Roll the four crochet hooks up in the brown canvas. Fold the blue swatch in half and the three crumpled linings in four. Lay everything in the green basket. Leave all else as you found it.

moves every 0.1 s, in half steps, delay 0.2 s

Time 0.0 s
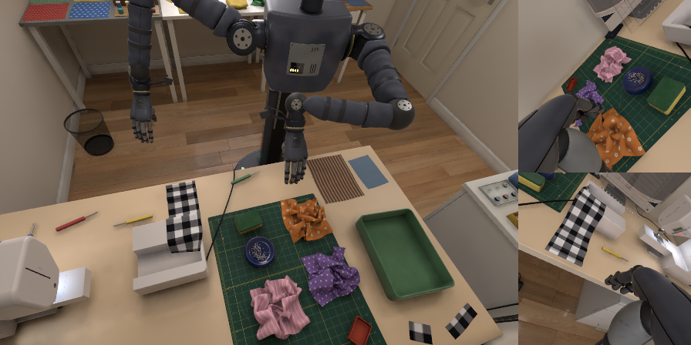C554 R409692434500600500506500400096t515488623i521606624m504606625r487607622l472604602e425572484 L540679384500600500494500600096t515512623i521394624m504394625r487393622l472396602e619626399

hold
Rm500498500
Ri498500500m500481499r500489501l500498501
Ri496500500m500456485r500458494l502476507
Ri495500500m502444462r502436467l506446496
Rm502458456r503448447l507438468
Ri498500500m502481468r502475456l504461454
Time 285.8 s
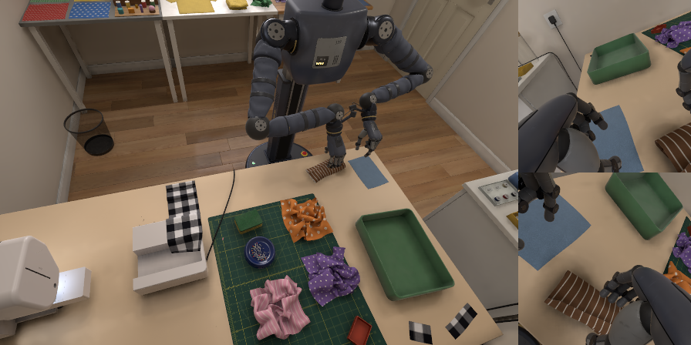C554 R599716428490598518546521414052t515513624i521580625m504580625r488581622l472583609e514666418 L636712437483594469457521588025t515481624i515425625m506457574r490460566l478461560e703659513

L503500501500504500500
L506500499502508499500
L511500499501514497500
R500504500 L512500498503520496500
R500506500 L515502499503526496500
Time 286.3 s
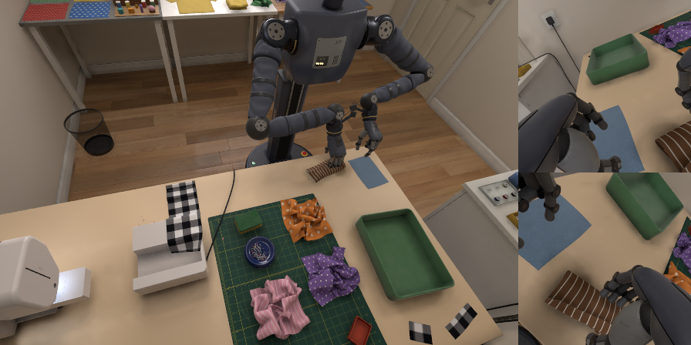C554 R599716428490598518546521414052t515513624i521580625m504580625r488581622l472583609e514665418 L636712436483594470461521590025t515481624i515425625m506457574r490460566l478461560e704656514

R500510500 L518502495503530496500
R498512501 L519502497503530494500e519454506
R498512501 L519502497503530494500
R498512501e500498500 L516502496503526496500
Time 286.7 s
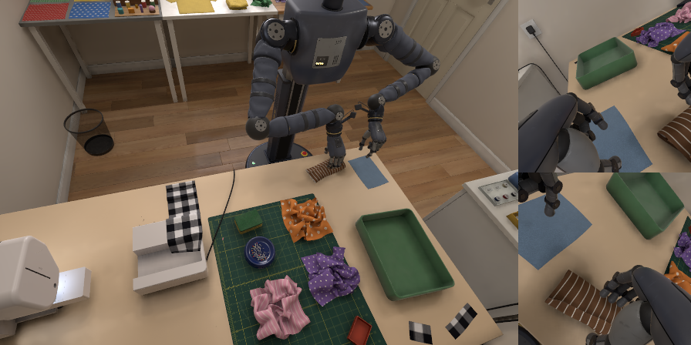C554 R599717428490598518546521414052t515513624i521580625m504580625r488581622l472583609e514666419 L640712436481595476480520596025t515481624i515425625m506457574r490460566l478461560e708647516

R497514504 L514500497503522496500
R497512504 L511500499503516496500
R497512504 L506500499502512499500
R498512505 L502500499
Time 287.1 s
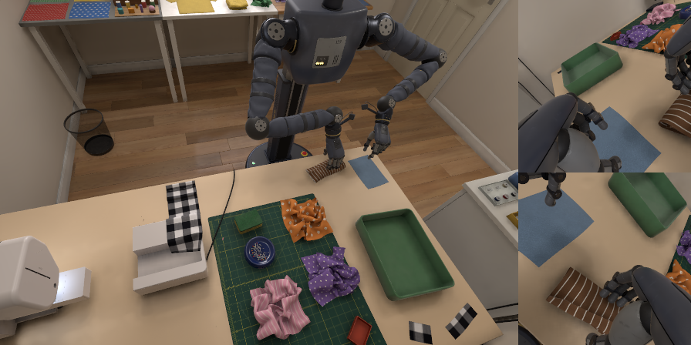C554 R599720429490598518546521414052t515513624i521580625m504580625r488581622l472583609e514666419 L643713436480596481499519598025t515481624i515425625m506457574r490460566l478461560e710641517

R497512506
R494508510
R492504511
R492502511
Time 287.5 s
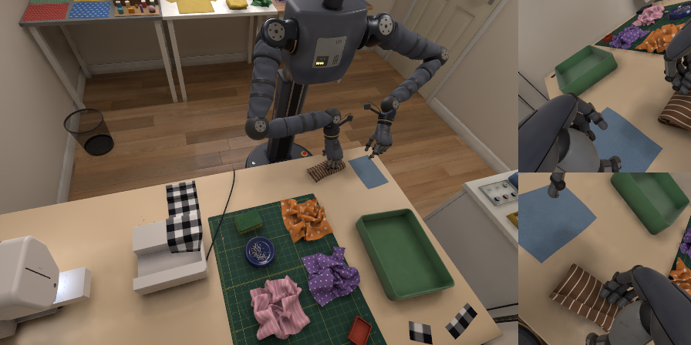C554 R598722430490598518546521414052t515513624i521580625m504580625r488581622l472583609e513668420 L644713435480596483502518598025t515481624i515425625m506457574r490460566l478461560e710641517

R492502511
R493500513
R493500513
R493500513
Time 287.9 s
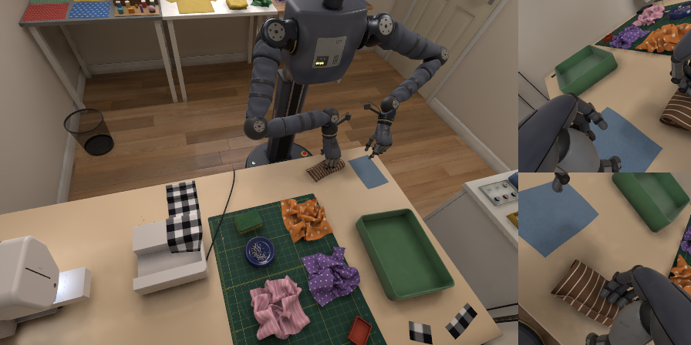C554 R597723432490598518546521414052t515513624i521580625m504580626r488581622l472583609e512669421 L644713435480596483502518598025t515481624i515425625m506457574r490460566l478461560e710641517

R493500513
R492500511
R492500511
R492500511
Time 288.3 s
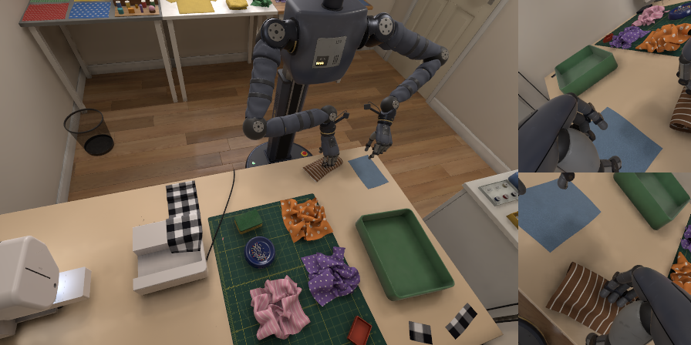C554 R595723435490598518546521414052t515513624i521580625m504580625r488581622l472583609e511669422 L644713435480596483502518598025t515481624i515425625m506457574r490460566l478461560e710641517

R494500510
R497500506
R497500504
hold
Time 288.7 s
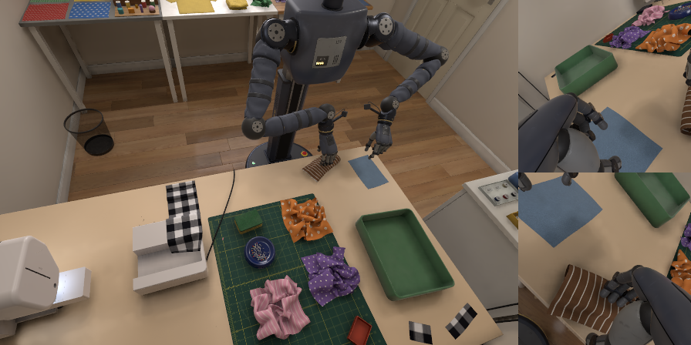C554 R594723437490598518546521414052t515513624i521580625m504580625r488581622l472583609e510670422 L644713435480596483502518598025t515481624i515425625m506457574r490460566l478461560e710641517

hold
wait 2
R502502499
R503502496
R504502495
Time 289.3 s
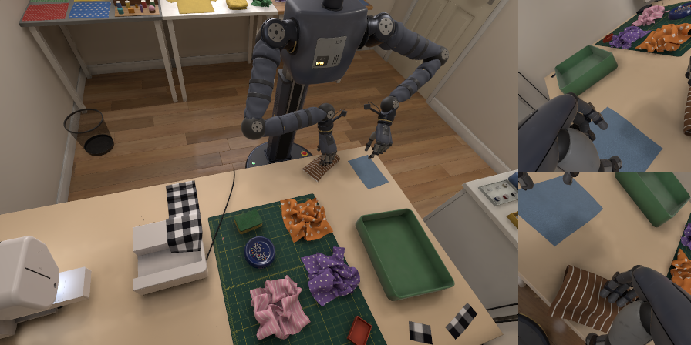C554 R594723437490598518546521414052t515513624i521580625m504580625r488581622l472583609e510670422 L644713435480596483502518598025t515481624i515425625m506457574r490460566l478461560e710641517

R505500493
R505500493
R505502493e505494493
R505500493
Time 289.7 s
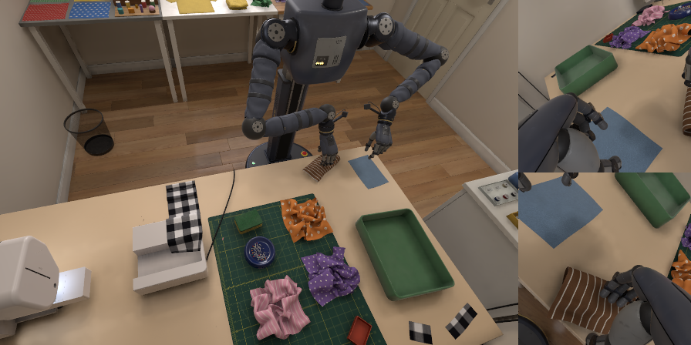C554 R595723436490598518546521414052t515513624i521580625m504580625r488581622l472583609e511670422 L644713435480596483502518598025t515481624i515425625m506457574r490460566l478461560e710641517

R505500493
R507500492
R507500492
R505500493
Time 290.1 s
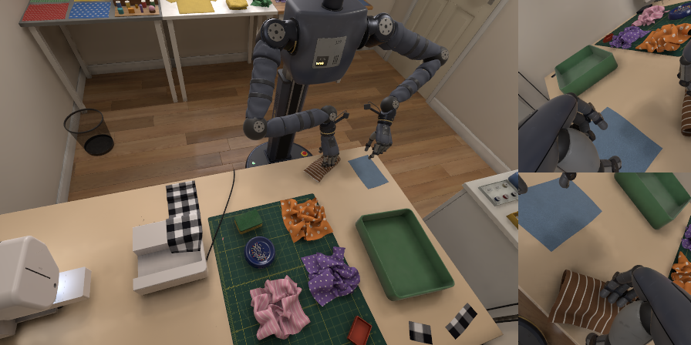C554 R596723434490598518546521414051t515513624i521580625m504580625r488581622l472583609e512669421 L644713435480596483502518598025t515481624i515425625m506457574r490460566l478461560e710641517

R505500493
R503500494
R503500496
hold
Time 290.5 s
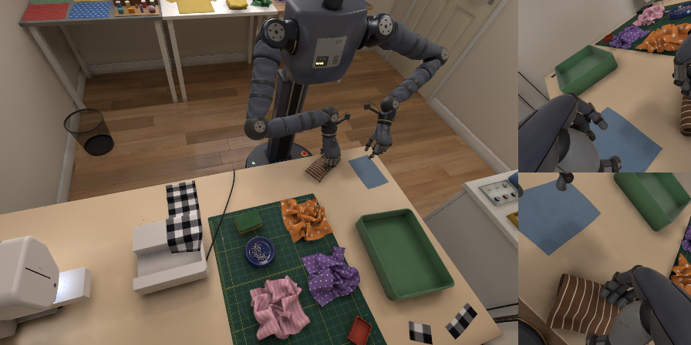C554 R597723433490598518546521414052t515513624i521580625m504580625r488581622l472583609e513669421 L644713435480596483502518598025t515481624i515425625m506457574r490460566l478461560e710641517

R502500499
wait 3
R498494501t500508500i500491500m500491500r500491500l500491500
R497488504t500512500i500488500m500488500r500488500l500488500
R497482504t500501500i500499500m500499500r500494500l500494500
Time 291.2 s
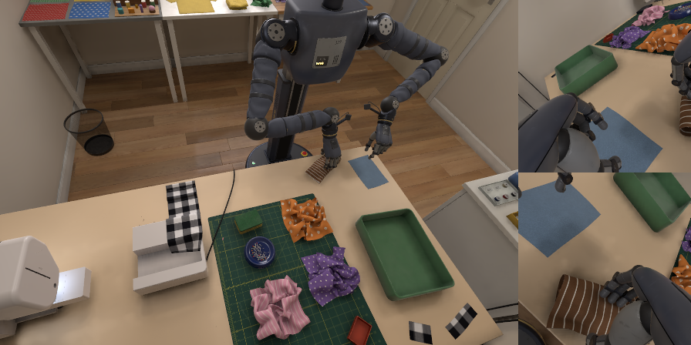C554 R598723433490598518546521414051t515513624i521580625m504580625r488580622l472583609e513669421 L644713435480596483502518598025t515481624i515425625m506457574r490460566l478461560e710641517

R496482505496498497500t501509498i500496499m500498499r500494500l501495500
R491488505491496496500t500502500i500497500m500497500r500498500
R488496506489494492500m500495500
R486502507486494491500t499500500i500499500m500499500r500497500l500497500
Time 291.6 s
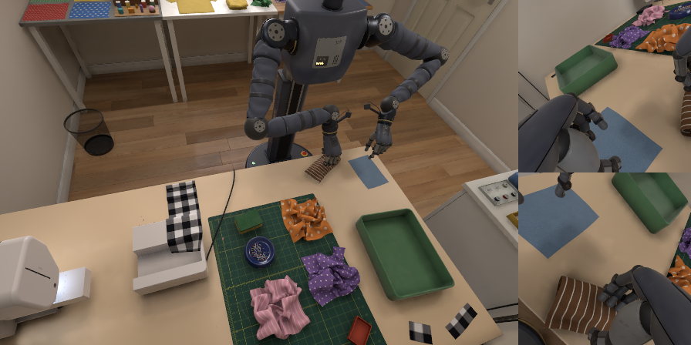C554 R597720433491598516547518414035t515523624i521572625m504573625r488570622l472572609e512668420 L644713435480596483502518598025t515481624i515425625m506457574r490460566l478461560e710641517

R486504507486494491500t501513497i500493498m500497499r500500499l499500500
R486504507486492491500t500502500i500499500m500499500l500501500
R485504506486492491500t500505499i500497499m500498499r500501500
R483504507486494491500t499494502i500503501m500500501
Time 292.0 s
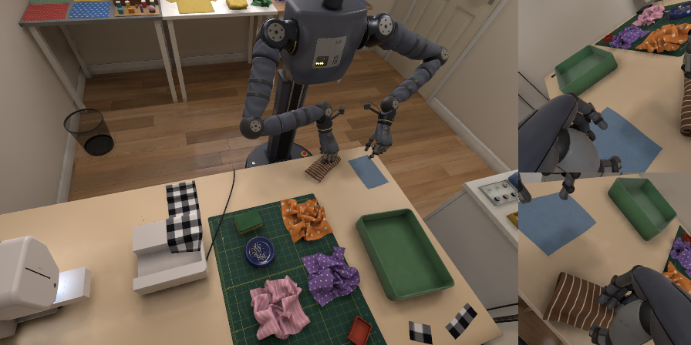C554 R594720434497600506552507415023t515529623i521566624m504569625r488568621l472570609e506668422 L644713435480596483502518598025t515481624i515425625m506457574r490460566l478461560e710641517

R482504505488494490500e473496505
R484506504488492490500t500496501
R487506505486492491500
R488506506486494491500
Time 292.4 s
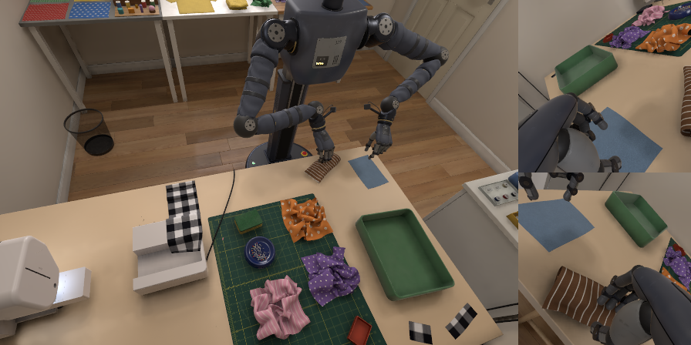C554 R591721435504600496557495418027t515526625i521567625m504568626r488569622l473571609e501668423 L644713436480596483502518598025t515481624i515425625m506457574r490460566l478461560e710641517

R491506505486494491500
R492508502486494491500
R495508503486494490500
R498510501487498489500
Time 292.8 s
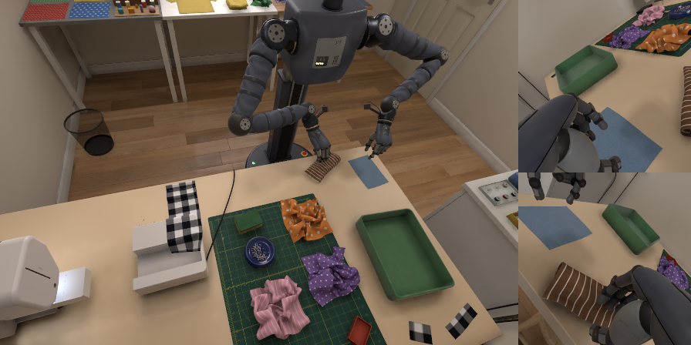C554 R589722436510599486560483422028t515525624i521568625m504568626r488569622l473571609e496669426 L644713436480596483502518598025t515481624i515425625m506457574r490460566l478461560e711641517

R498512501487500489500
R498512501487500489500
R497512504488500490500
R499508503492500493500
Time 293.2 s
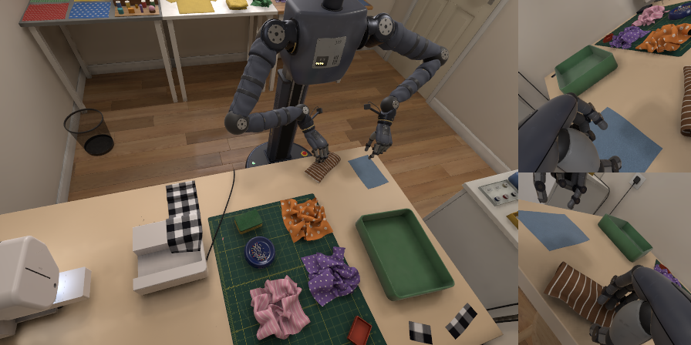C554 R589724436519596477559470425028t515525624i521568625m504568626r488569622l473571609e493671430 L644713435480596483502518598025t515481624i515425625m506457574r490460566l478461560e711641517

Re502500499
hold
hold
hold
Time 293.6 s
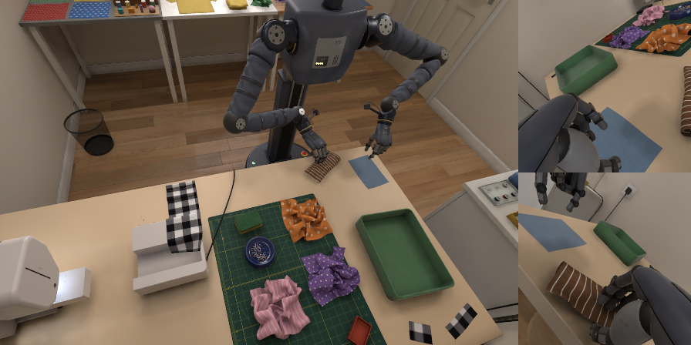C554 R589725436522593472558464427028t515525624i521568625m504568626r488569622l473571609e493672430 L644713436480596483502518598025t515481624i515425625m506457574r490460566l478461560e711641517

R498504501494500497500
R498508501489500492500
R502508499488500490500
R504504495491500491500
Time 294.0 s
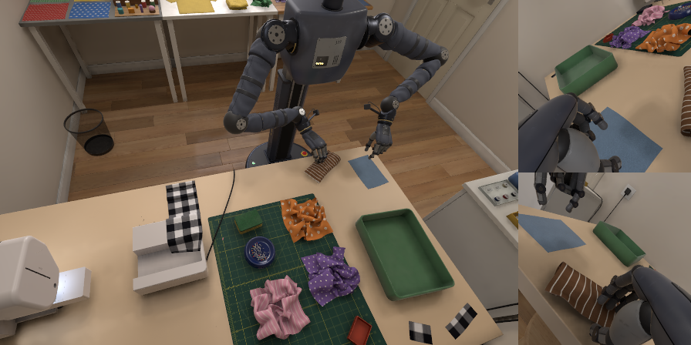C554 R589726436524592470557461428028t515525624i521568625m504568626r488569622l473571609e492673432 L644713435480596483502518598025t515481624i515425625m506457574r490460566l478461560e710641517

R508502494493500495500
R509504491495500496500
hold
R500502496
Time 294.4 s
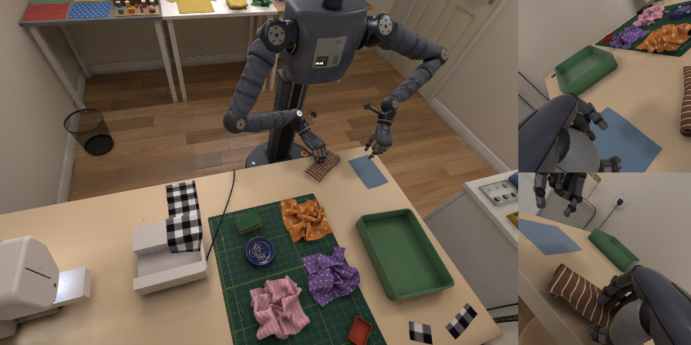C554 R590726435529589464555454431027t515526624i521568625m504568626r488569622l473571609e493674433 L644713436480596483502518598025t515481624i515425625m506457574r490460566l478461560e710641517

Rt500498500
R501502497
Rt499497500
R503502496t499497501
R502502495
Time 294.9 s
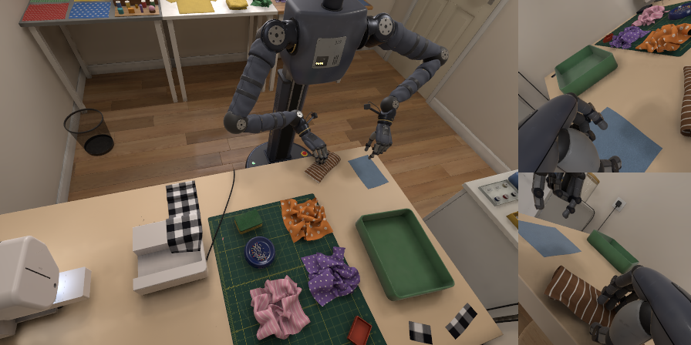C554 R591727434530588464555453431027t515526624i521568625m504568626r488569622l473571609e493674433 L644713436480596483502518598025t515481624i515425625m506457574r490460566l478461560e710641517

R503502494
R503502494
R505502493
R505504493
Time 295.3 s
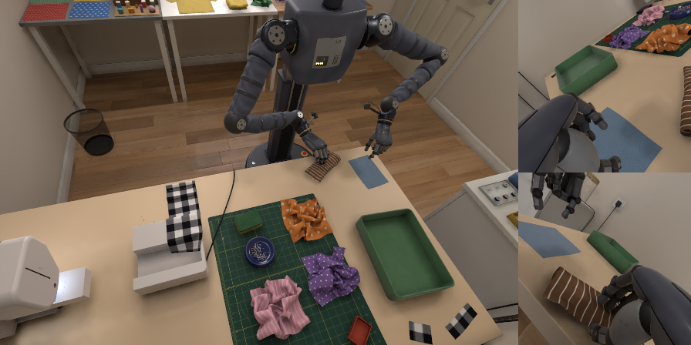C554 R591726433530588464555453431028t515525624i521568625m504568626r488569622l473571609e493674432 L644713436480596483502518598025t515481624i515425625m506457574r490460566l478461560e710641517

hold
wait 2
Rt500505500i500495500m500494499r500495500l500495500
R499502498
R499502498t500505500i500495500m500494500r500494500l500495500
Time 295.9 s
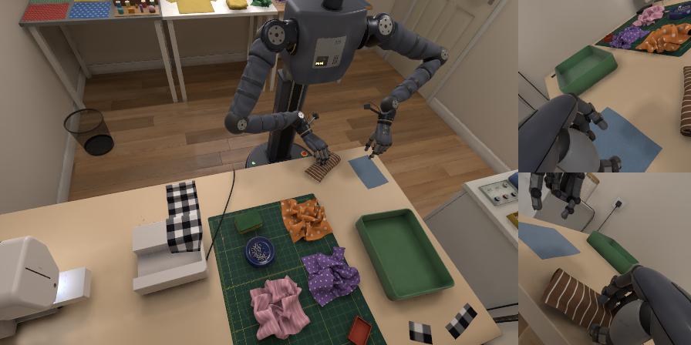C554 R592726433530588464555453431027t515525625i521568625m504568626r488568622l473571609e494674432 L644713436480596483502518598025t515481624i515425625m506457574r490460566l478461560e710641517

Rt500505500i500495500m500495500r500494500l500495500
Rt500505500i500495500m500495500r500495500l500495500
Rt500505500i500495500m500495500r500494500l500495500
Rt500505500i500494500m500495500r500494500l500495500
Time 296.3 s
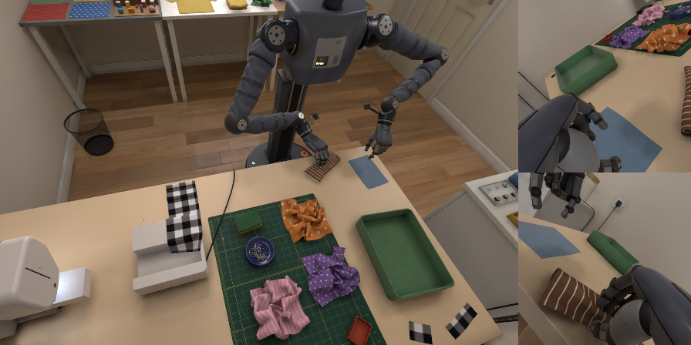C554 R592727432530588464555453431014t515532625i521561626m504560625r488561622l473564609e494674432 L644713435480596483502518598025t515481624i515425625m506457574r490460566l478461560e711641517

Rt500505500i500494500m500495500r500494500l500495500
Rt500506500i500494500m500494500r500494500l500495500
Rt500507499i500493499m500493499r500494500l500494500
Rt500508499i500493499m500497499r500494500l500494500
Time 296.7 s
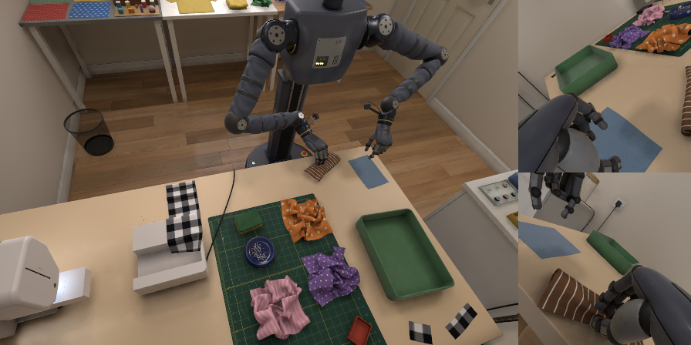C554 R592726432530588463555453431005t515536625i521555626m504556626r488554622l472558609e494674432 L644713435480596483502518598025t515481624i515425625m506457574r490460566l478461560e711641517

Rt501507498i499496499m501496498l500493500
Rt502514496i499493498m501495498
Rt503520493i499490496m501493497
Rt503522492i499489495m500493497
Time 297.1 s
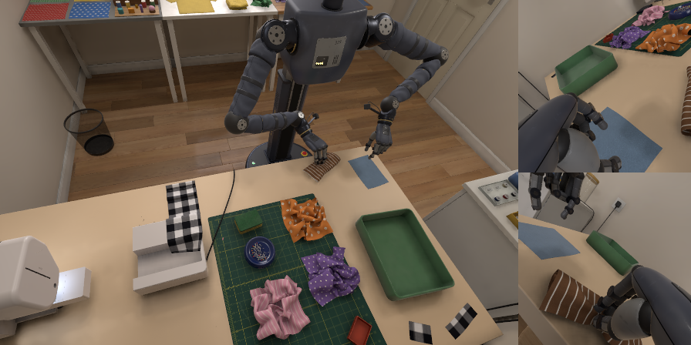C554 R592726432530588463555453431001t514537625i521552626m504554626r488548622l472550610e494674432 L644713436480596483502518598025t515481624i515425625m506457574r490460566l478461560e710641517

Rm500493497
hold
R499502498
hold
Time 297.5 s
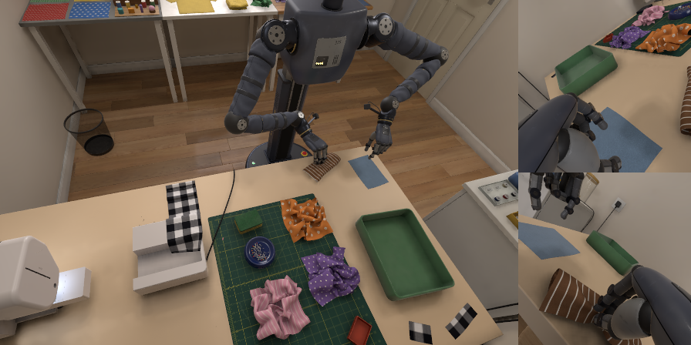C554 R592726432530588463555453431000t514540625i521553626m503553626r488547622l472548609e494674432 L644713436480596483502518598025t515481624i515425625m506457574r490460566l478461560e710641517

hold
R502500499
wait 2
R499498498
hold
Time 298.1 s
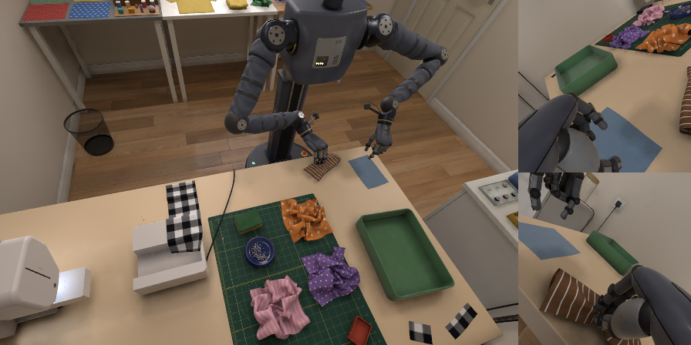C554 R592726432529588463555453431000t514540625i521553626m503553626r488547622l472548609e494674432 L644713436480596483502518598025t515481624i515425625m506457574r490460566l478461560e710641517

hold
hold
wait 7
R500496500
R502494499501500502500
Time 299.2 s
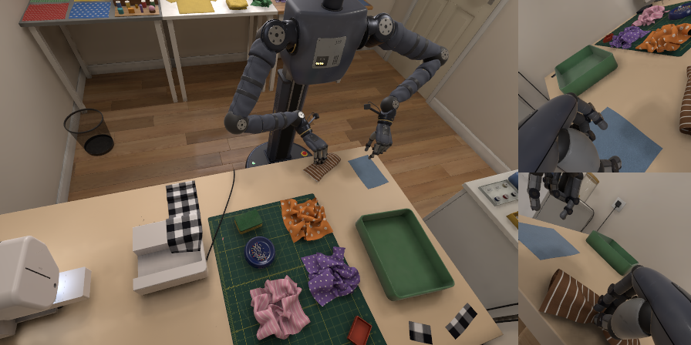C554 R592726432529588463555453431000t514540625i521553626m503552626r488547622l472548609e493674432 L644713435480596483502518598025t515481624i515425625m506457574r490460566l478461560e711641517

R502490499502500504500e506492490
R502488499504500503500
R504484498504500503500
R504482495505500504500
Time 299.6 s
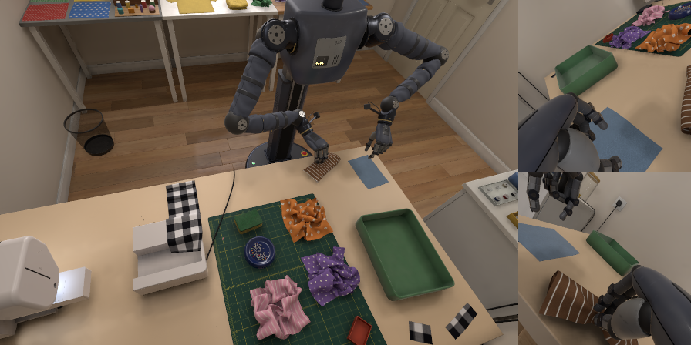C554 R592724432528589465556455430000t514540625i521553626m503552626r488547622l472548609e494672431 L644713435480596483502518598025t515481624i515425625m506457574r490460566l478461560e710641517

R504480495505500504500
R506482495506500503500
R506482495507500505500
R507482492505500506500
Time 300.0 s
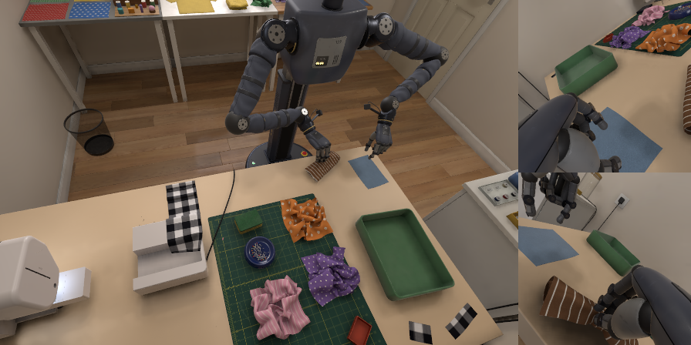C554 R593720431525591468557459428000t514541625i521553626m503552626r488547622l472548609e495671429 L644713435480596483502518598025t515481624i515425625m506457574r490460566l478461560e710641517

R509482491505500504500
R509484491506500503500
R508486489507500505500
R508486489505500506500
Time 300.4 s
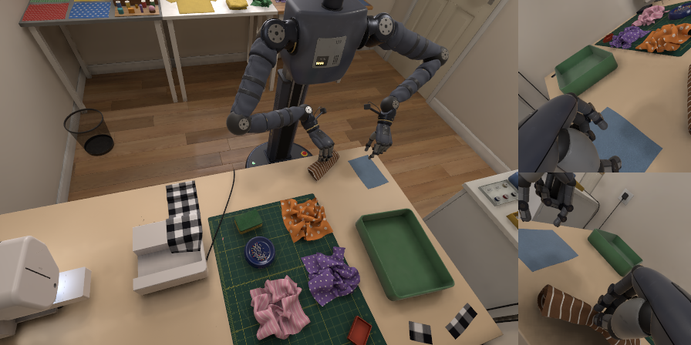C554 R595717429522594473558465427000t514541625i521553626m503552626r488547622l472548609e496669426 L644713435480596483502518598025t515481624i515425625m506457574r490460566l478461560e710641517

R509486491505500506500e515486481
R511486490506500503500
R510488488506500503500
R507490492505500504500
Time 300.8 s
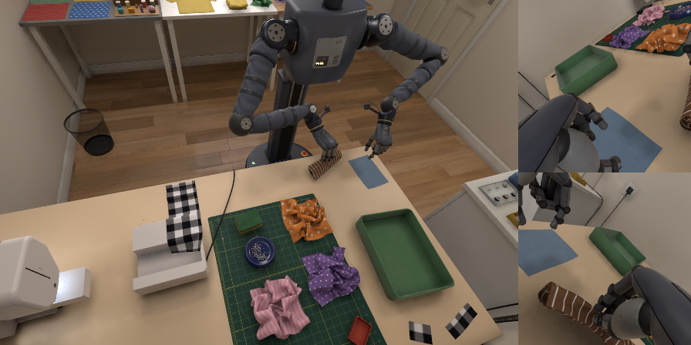C554 R596714428519595476559470425000t514541625i521553626m503552626r488547622l472548609e498667424 L644713435480596483502518598025t515481624i515425625m506457574r490460566l478461560e710641517

R504492495
R504496495503500501500
R503498496
hold
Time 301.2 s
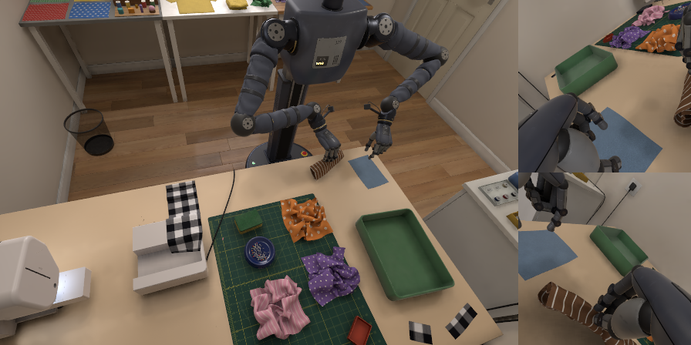C554 R598712426516597480560474424000t514541625i521553626m503552626r488547622l472548609e500665421 L644713435480596483502518598025t515481624i515425625m506457574r490460566l478461560e710641517

hold
hold
hold
hold
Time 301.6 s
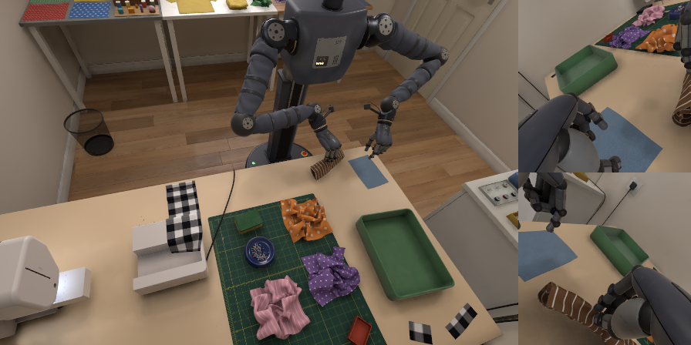C554 R598712426516597480560474424000t514541625i521553626m503552626r488547622l472548609e500665421 L644713435480596483502518598025t515481624i515425625m506457574r490460566l478461560e710641517

hold
hold
hold
R500500500500502500500
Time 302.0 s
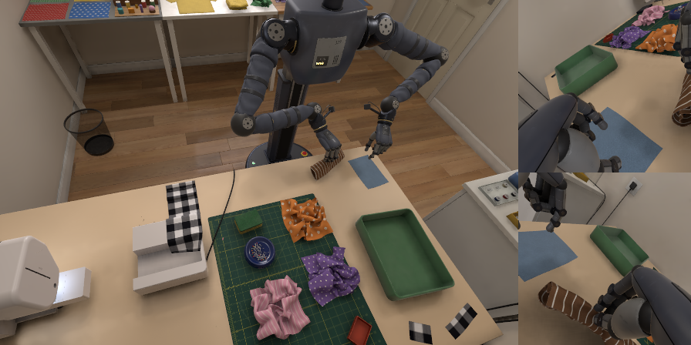C554 R598712426516597480560474424000t514541625i521553626m503552626r488547622l472548609e500665421 L644713435480596483502518598025t515481624i515425625m506457574r490460566l478461560e710641517

R501500497498504501500
R503498494498508501500
R504498491500512500500
R505500488500516500500
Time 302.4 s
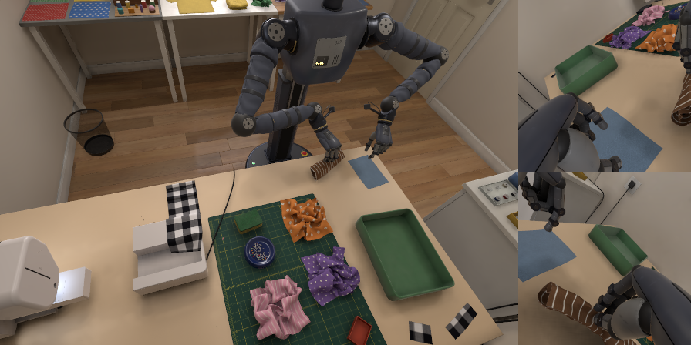C554 R598712425515596479558474423000t514541625i521553626m503552626r488547622l472548609e502666421 L644713435480596483502518598025t515481624i515425625m506457574r490460566l478461560e710641517

R507500487499518498500
R507500487499518498500
R506500486497516499500
R508500485497516499500e525508500
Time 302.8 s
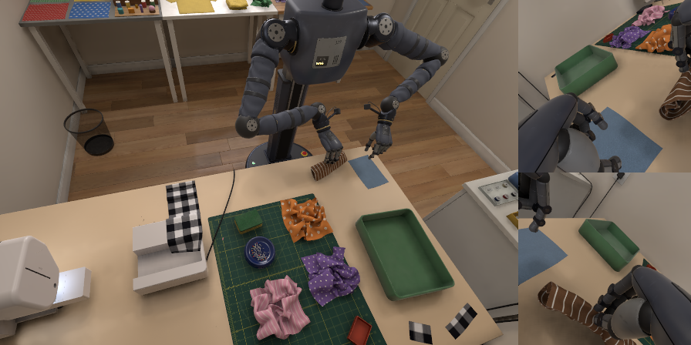C554 R599712423514596477549473417000t514541625i521553626m503552626r488547622l472548609e505668422 L644713435480596483502518598025t515481624i515425625m506457574r490460566l478461560e710641517

R508502485497518499500e525508500
R507504483497516499500
R506506486497514499500
R506508486497514499500
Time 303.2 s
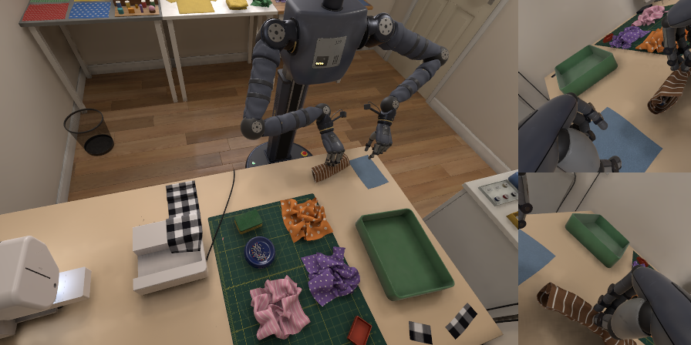C554 R601713419511596474537471412000t514541625i521553626m503552626r488547622l472548609e510671423 L644713435480596483502518598025t515481624i515425625m506457574r490460566l478461560e710641517

R505512488496514500500
R504516495495510498500
R500518500492506497500
hold
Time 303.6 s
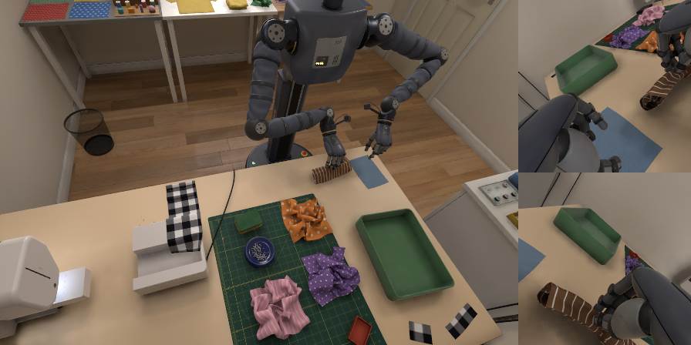C554 R602716416509595470528469409000t514541625i521553626m503552626r488547622l472548609e514674425 L644713435480596483502518598025t515481624i515425625m506457574r490460566l478461560e710641517

hold
R500500500
hold
hold
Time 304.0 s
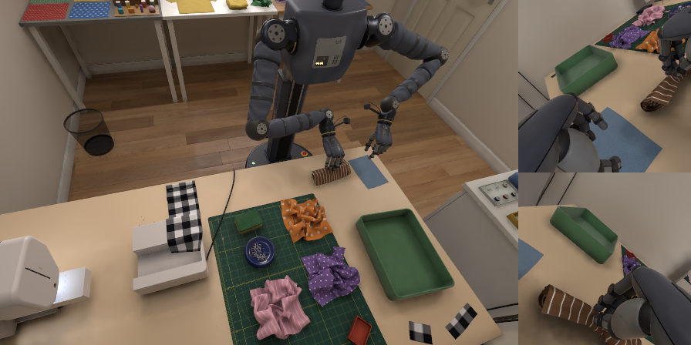C554 R601717416509594468527466410000t514541625i521553626m503552626r488547622l472548609e514675426 L644713435480596483502518598025t515481624i515425625m506457574r490460566l478461560e710641517

R500508504497500499500
R497516508495500498500
R497520508495500498500
R497520506494500497500
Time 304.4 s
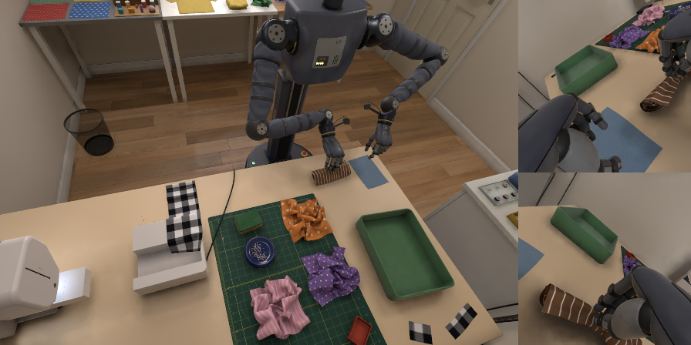C554 R601719417510593466527464411000t514541625i521553626m503552626r488547622l472548609e514676427 L644713435480596483502518598025t515481624i515425625m506457574r490460566l478461560e710641517

R497518508494500497500e503506505
R497518511495500498500
R497514508495500498500
R497514508
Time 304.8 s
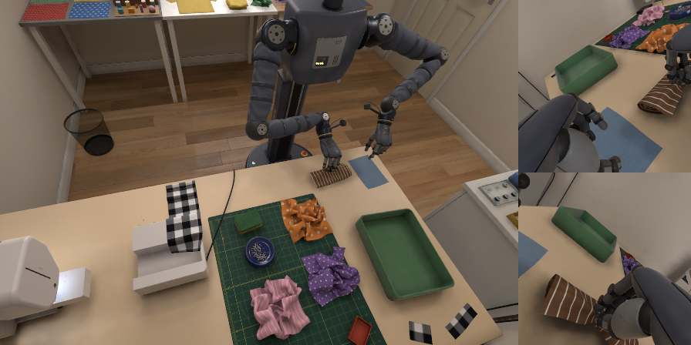C554 R601723418512592462526460412000t514541625i521553626m503552626r488547622l472548609e514677428 L644713435480596483502518598025t515481624i515425625m506457574r490460566l478461560e710641517

R498510505497500499500
R497506504
hold
hold
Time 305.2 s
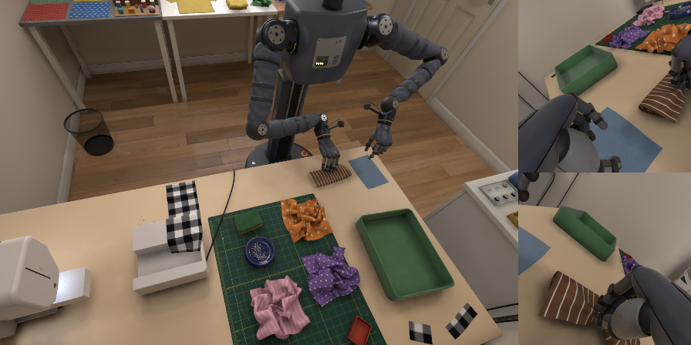C554 R601725420512591460526458413000t514541625i521553626m503552626r488547622l472548609e514679430 L644713435480596483502518598025t515481624i515425625m506457574r490460566l478461560e710641517

R500500500
hold
Rl500501500
Rt502511495i499494497m501499498r499505500l499505500
Rt501497498i500505499m501508499r499513500l499512501
Rt501487500i500512500m500513500r500516500l500520501
Rt501485500i500513499m500514500l501516500
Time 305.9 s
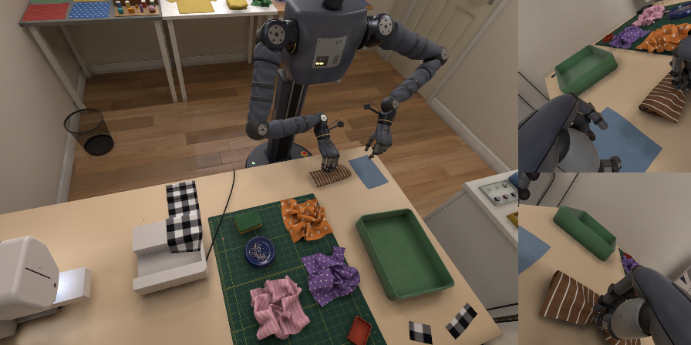C554 R601725420512591460526458413000t514541624i521554626m504553625r487549622l472551609e514679430 L644713435480596483502518598025t515481624i515425625m506457574r490460566l478461560e710641517

Ri500510500m500509500r501510500l501509499
Rt500495500m500503500l501503499
Ri500501500
hold
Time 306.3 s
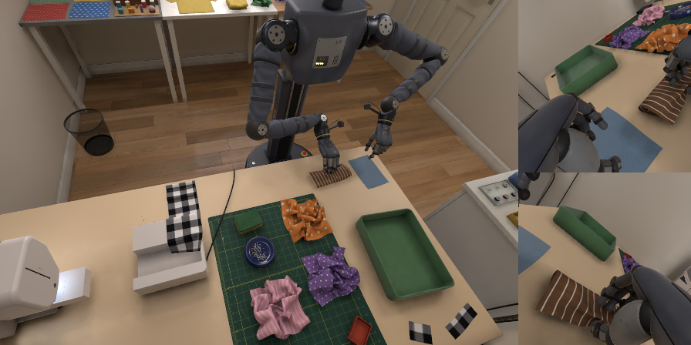C554 R601725420512591460526458413025t515527624i521567625m504567625r488565622l472568610e514679430 L644713435480596483502518598025t515481624i515425625m506457574r490460566l478461560e710641517

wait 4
R500496500
R500492500503500501500
R503488501505500502500
R503484501506500503500
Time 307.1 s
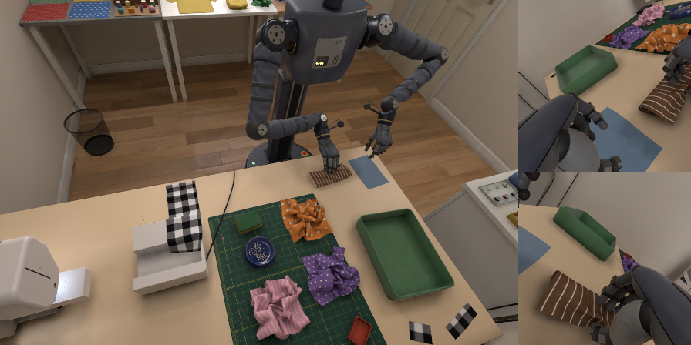C554 R601724420512591460526458413026t515526624i521567625m504567625r488568622l473569609e514678430 L644713435480596483502518598025t515481624i515425625m506457574r490460566l478461560e710641517

R505482502508500503500
R506482503511500503500
R509484504511500503500
R512486505511500503500
